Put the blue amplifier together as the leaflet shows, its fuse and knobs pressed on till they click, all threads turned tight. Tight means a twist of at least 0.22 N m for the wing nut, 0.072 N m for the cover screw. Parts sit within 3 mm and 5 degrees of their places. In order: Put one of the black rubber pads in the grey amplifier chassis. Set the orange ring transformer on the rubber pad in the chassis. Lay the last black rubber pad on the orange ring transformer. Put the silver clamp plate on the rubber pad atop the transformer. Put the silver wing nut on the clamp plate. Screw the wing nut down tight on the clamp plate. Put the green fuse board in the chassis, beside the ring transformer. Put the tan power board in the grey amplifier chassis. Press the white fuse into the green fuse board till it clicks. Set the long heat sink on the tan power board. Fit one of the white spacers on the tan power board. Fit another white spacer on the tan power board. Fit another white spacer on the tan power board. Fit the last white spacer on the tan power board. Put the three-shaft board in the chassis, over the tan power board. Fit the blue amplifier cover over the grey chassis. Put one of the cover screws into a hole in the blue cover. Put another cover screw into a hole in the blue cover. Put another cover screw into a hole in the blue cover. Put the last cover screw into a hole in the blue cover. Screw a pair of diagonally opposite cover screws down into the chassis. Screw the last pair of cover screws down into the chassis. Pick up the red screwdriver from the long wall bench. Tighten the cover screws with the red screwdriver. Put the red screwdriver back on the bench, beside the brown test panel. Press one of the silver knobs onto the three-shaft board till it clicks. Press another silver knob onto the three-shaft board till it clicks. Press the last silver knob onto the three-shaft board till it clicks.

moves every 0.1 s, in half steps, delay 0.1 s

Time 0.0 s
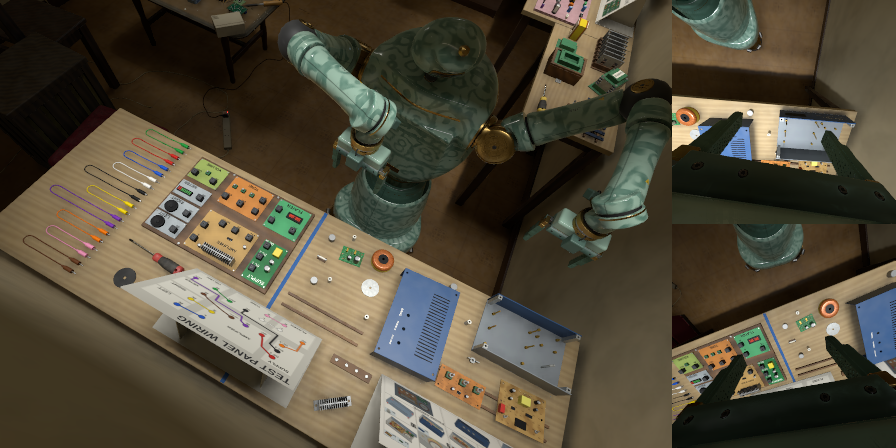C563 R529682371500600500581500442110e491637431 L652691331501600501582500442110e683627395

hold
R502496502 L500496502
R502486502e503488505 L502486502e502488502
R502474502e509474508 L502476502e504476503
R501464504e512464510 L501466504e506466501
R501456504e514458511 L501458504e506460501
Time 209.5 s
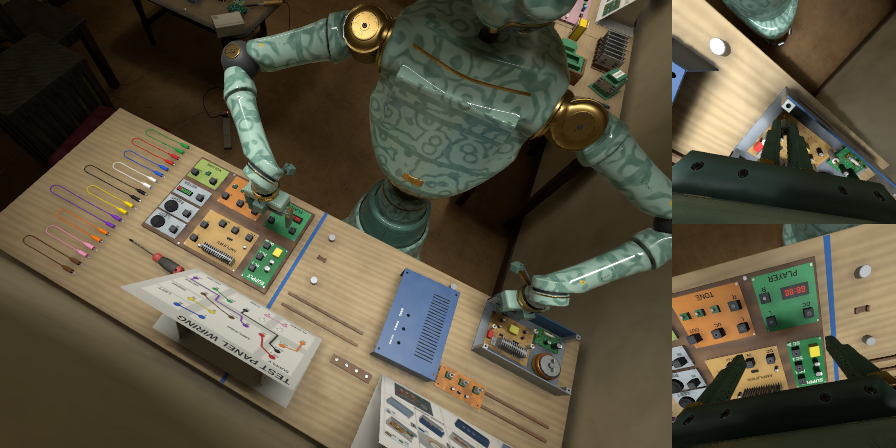C563 R474728366500600500589500455110e456655433 L643743305501600500600499498010e697648331

L500520500
L500524500
L500520502
L500514502
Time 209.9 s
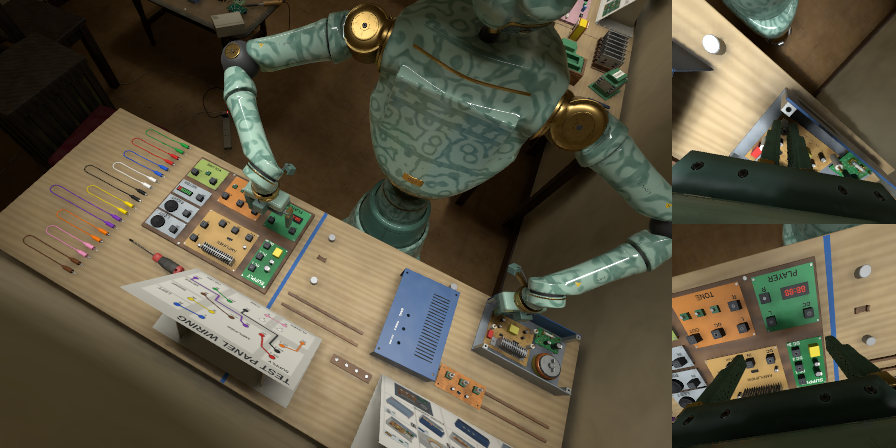C563 R474728366500600500589500455110e456655433 L643747305501600501600499498010e696650330

L500510500
L500508500
hold
hold
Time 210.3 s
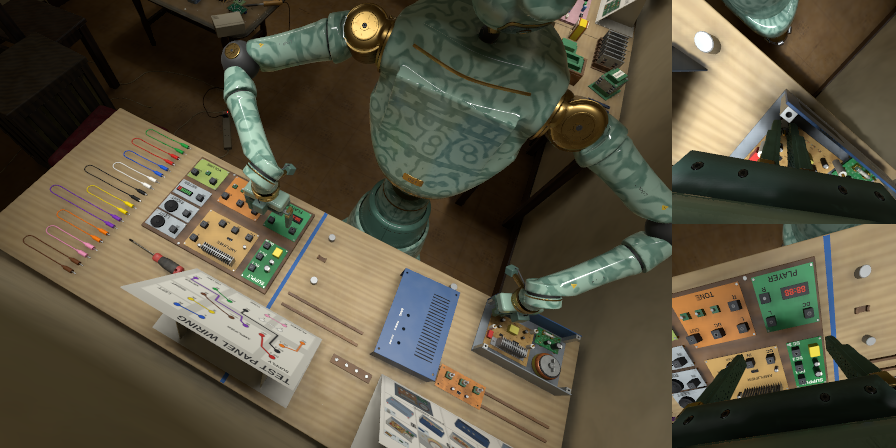C563 R474728366500600500589500455110e456655433 L643749305501600500600499498010e696651330

L500502500500500500517
hold
hold
hold
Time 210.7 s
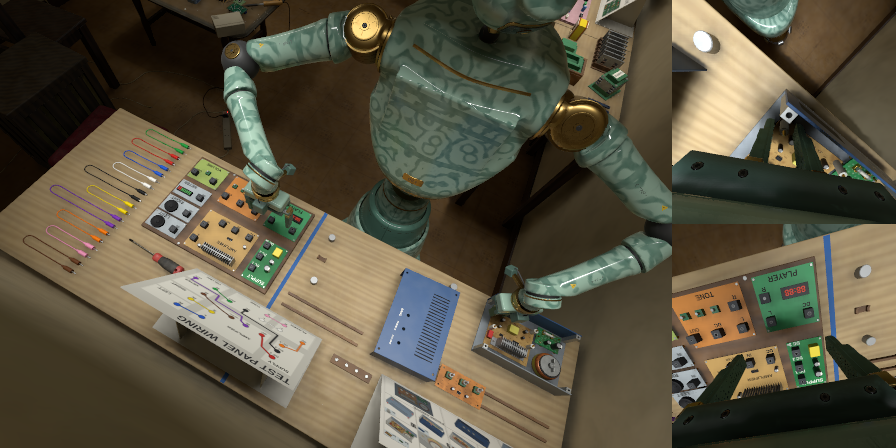C563 R474728366500600500589500455110e456655433 L643750305501600500600499498027e696652330

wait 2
L500486500
L500464502
L497442495500502500500
L492426486500506500500
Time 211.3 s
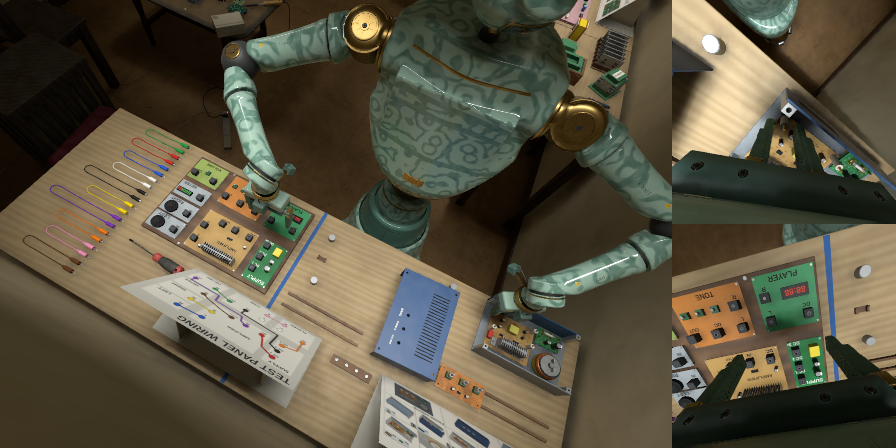C563 R474728366500600500589500455110e456655433 L643743305501600500600499498027e697648331

L477434468500512500500
L457460442502518500500
L444486422502522500500
L442498415500522500500
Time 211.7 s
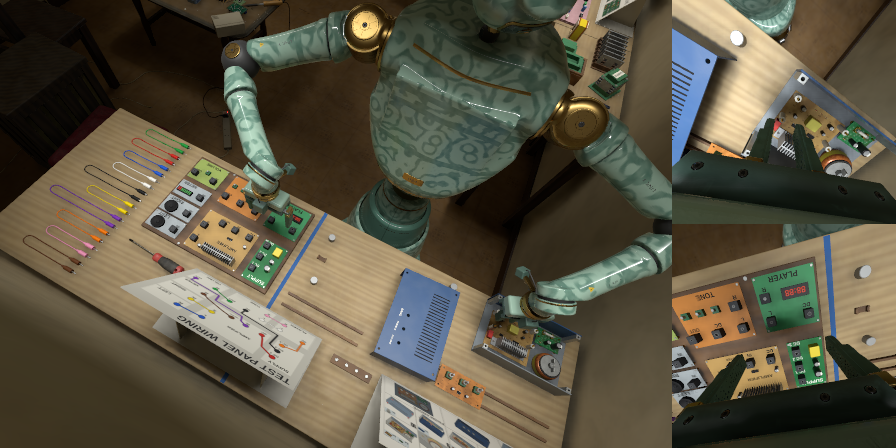C563 R474728366500600500589500454110e456655433 L635733294500600501599500486027e693650326

L443502415500522500500
L443504417500522500500
L441506417498522500500
L441506417498522500500
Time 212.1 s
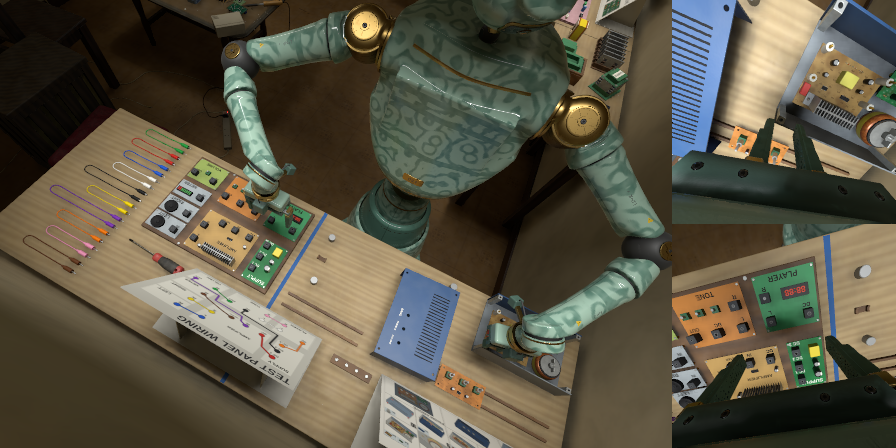C563 R474728366500600500589500455110e456655433 L623734275500600501595500470027e677658317

L447510420498522500500
L451518429498520500500
L463526445498516500500
L477532466498512502500
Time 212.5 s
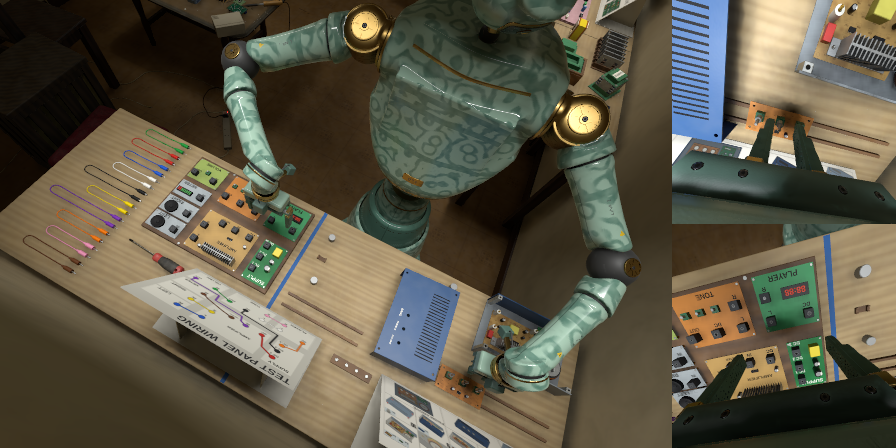C563 R474728366500600500589500455110e456655433 L612738260501600502590500456027e659663311

L491528484496508501500
hold
L502504498
hold
